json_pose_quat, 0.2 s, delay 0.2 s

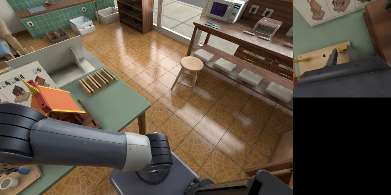R 506 416 56, 57 -1 -82, -1 -100 0, 33. Base. Camera -6 103 684, 43 -43 -79, -70 -71 0
{"arm": {"position": [0.506, 0.416, 0.056], "rotation": [0.001, 0.955, -0.007, 0.298], "gripper": 0.033}, "base": [0.000, 0.000, 0.000]}

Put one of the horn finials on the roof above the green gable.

{"arm": {"position": [0.512, 0.417, 0.048], "rotation": [0.000, 0.954, -0.006, 0.299], "gripper": 0.000}}
